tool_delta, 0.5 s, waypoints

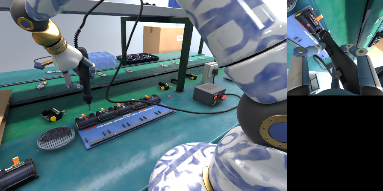R -217 204 546, 20 82 54, 22 -57 79, 40, tips 0 -36 146, 20 13 146, -20 13 146. Base. Camera 399, 1 44 90, 100 -3 0

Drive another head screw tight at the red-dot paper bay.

R500496502500500500485t500504499i488494495m515495493 B500500500
